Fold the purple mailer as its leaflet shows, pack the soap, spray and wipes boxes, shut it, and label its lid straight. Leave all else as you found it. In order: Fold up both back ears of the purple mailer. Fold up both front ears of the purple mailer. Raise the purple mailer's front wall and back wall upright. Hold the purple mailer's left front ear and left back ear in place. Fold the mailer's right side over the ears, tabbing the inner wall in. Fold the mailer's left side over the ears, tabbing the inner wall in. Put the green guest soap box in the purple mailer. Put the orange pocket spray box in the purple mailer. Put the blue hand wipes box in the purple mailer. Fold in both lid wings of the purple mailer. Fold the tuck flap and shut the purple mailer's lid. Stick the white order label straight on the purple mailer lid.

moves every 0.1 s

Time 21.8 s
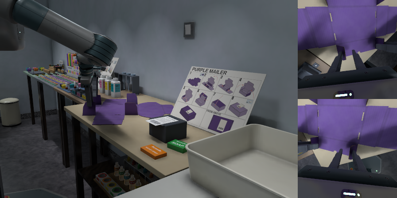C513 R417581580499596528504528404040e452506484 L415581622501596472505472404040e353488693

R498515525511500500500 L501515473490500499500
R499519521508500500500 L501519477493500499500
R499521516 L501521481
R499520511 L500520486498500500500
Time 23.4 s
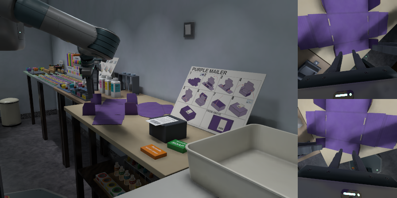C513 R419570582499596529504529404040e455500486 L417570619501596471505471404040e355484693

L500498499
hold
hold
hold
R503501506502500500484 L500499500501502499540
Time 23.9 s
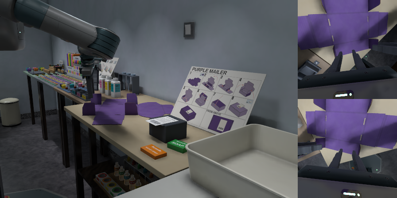C513 R419570582499596529504529404040e455500486 L417570619501596471505471404040e355484693

R508503514504500500500 L500499502501505499540
R517506529508500500500 L500499504503511498540
R525509541511500500500 L500498506504516497540
R531511551514500500500 L500498508506520496540
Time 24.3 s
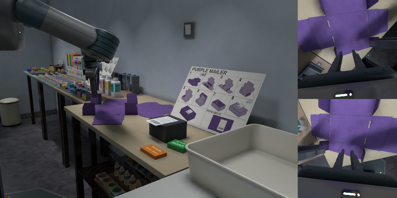C513 R423571590498594535504535406024e454501487 L418570620501596473495473404047e356483693

R534513555516500500500 L500498510506523495540
R535513558517500500500 L500498510506524495540
R535515557516500500500 L500498510507524495540
R531521550513500500500 L500498510507524496512
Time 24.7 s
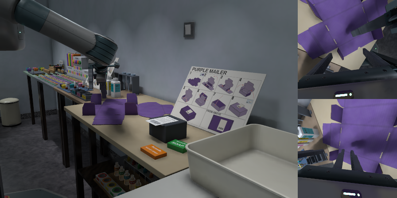C513 R434576608497587550504550413024e451506491 L418569624500598479470480407127e357482693

R526527541510500500500 L500498510507524496500
R520533530 L500498510506524496500e507492499
R514534522 L501498510506524496500
R509530513 L501499508506524496500
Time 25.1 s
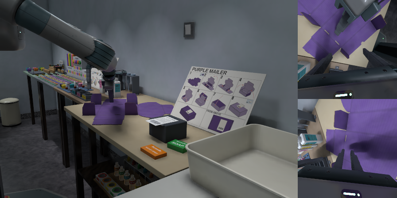C513 R442586620497583556504556418024e448511498 L418569627500599486446488417128e359479693

R504524506 L500501506505524497500
R502515502 L500502504504525497500
R500509500 L500503503504525498500
R499506500 L499505502503525499500
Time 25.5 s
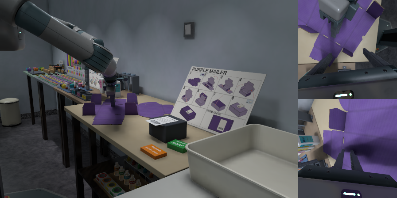C513 R443592622497582557504557418024e445514501 L419570629500600491425494434128e361478693

R499507500 L499505501503525499500
R499510501 L500506501503525499500
R499512501 L501505502503525498500
R499512501 L501506502503525499500e509496497
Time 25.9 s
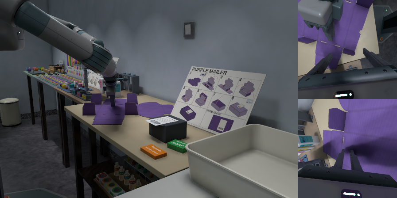C513 R443592622497582557504557418023e445514501 L418572630499600495410497457128e363479692

L501506503503525499500
L501506502503525499500
L501509503503523499500
L502521502503519499500
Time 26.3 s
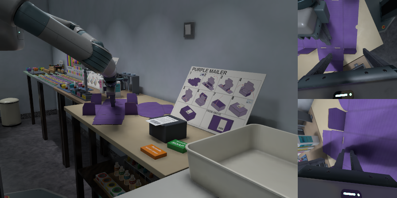C513 R443592622497582557504557418023e445515502 L419574630499600498401499483128e365478691

L502532502502513499500
L502536501
L502530501
L501519500
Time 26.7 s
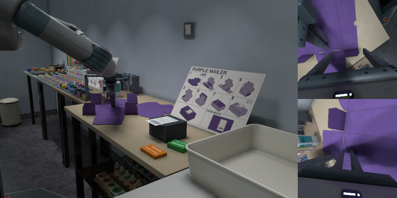C513 R443592622497582557504557418023e445515502 L419584631500600500400500494128e367483689

hold
hold
L500501500
hold
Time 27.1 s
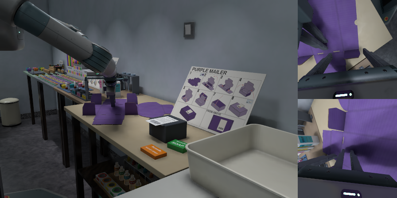C513 R443592622497582557504557418023e445515502 L419586631500600500400500495128e367484688

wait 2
L500500500500501500500
L503500501
L507500503
L511498504
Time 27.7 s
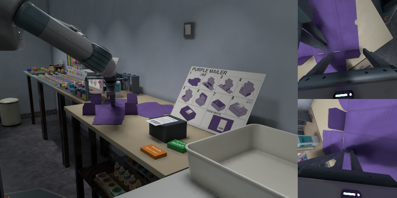C513 R443592622497582557504557418023e445515502 L420586631500600500400500495128e367484688

L512495504
L513489502
L515484501
L521479501500500498500
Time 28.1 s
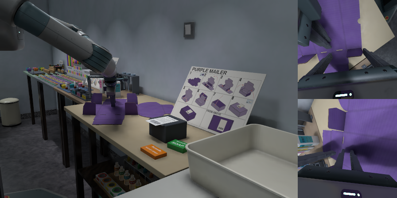C513 R443592622497582557504557418023e445515502 L423585632500600500400500495128e369483687

L526476501500500495500
L532475502500500492500e507487499
L537478502501500489500e506487500
L540483502501500488500
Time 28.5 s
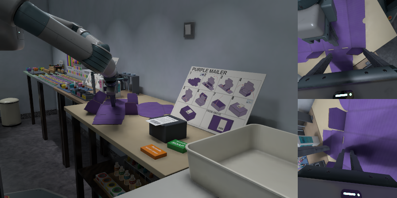C513 R443592622498582557504557418023e445515502 L431576633505600500400505495128e371479687

L541490501501500488500
L540497502500500490500
L537505502
L530510502
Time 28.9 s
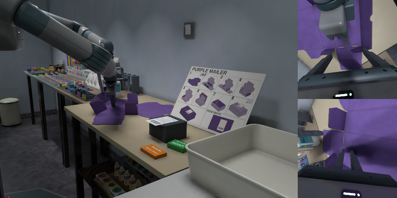C513 R443592622498582557504557418022e445515502 L444573633513599500401513495128e375477685

L523512501
L514513501
L508513501
L505510501
